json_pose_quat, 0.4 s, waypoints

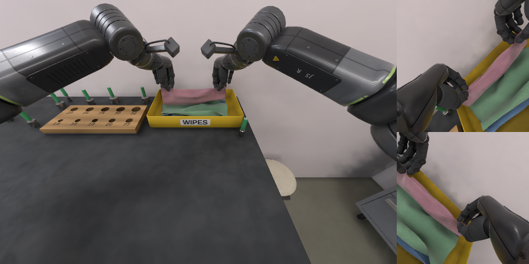R 736 -73 95, 20 4 -98, 94 26 20, 0, tips 16 43 122, 21 57 124, 4 59 124, -13 55 122, -28 58 109. L 729 108 98, 19 -5 -98, -95 24 -20, 0, tips 16 -43 122, 21 -57 124, 4 -57 124, -12 -54 122, -28 -56 109. Base. Head 0 22. Camera 275 0 305, 73 0 -68, 0 -100 0
{"right": {"position": [0.736, -0.073, 0.095], "rotation": [0.066, 0.605, 0.790, 0.079], "gripper": 0.000, "thumb": [0.016, 0.043, 0.122], "index": [0.021, 0.057, 0.124], "middle": [0.004, 0.059, 0.124], "ring": [-0.013, 0.055, 0.122], "little": [-0.028, 0.058, 0.109]}, "left": {"position": [0.729, 0.108, 0.098], "rotation": [0.061, -0.610, 0.786, -0.080], "gripper": 0.000, "thumb": [0.016, -0.043, 0.122], "index": [0.021, -0.057, 0.124], "middle": [0.004, -0.057, 0.124], "ring": [-0.012, -0.054, 0.122], "little": [-0.028, -0.056, 0.109]}, "base": [0.000, 0.000, 0.000], "head": [0.001, 0.380]}

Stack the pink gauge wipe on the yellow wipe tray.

{"right": {"position": [0.720, -0.073, 0.082], "rotation": [0.067, 0.617, 0.780, 0.078], "thumb": [0.016, 0.045, 0.121], "index": [0.021, 0.056, 0.124], "middle": [0.004, 0.058, 0.124]}, "left": {"position": [0.711, 0.109, 0.082], "rotation": [0.059, -0.623, 0.776, -0.076], "thumb": [0.016, -0.045, 0.121], "index": [0.021, -0.054, 0.123], "little": [-0.027, -0.056, 0.109]}, "head": [0.000, 0.382]}
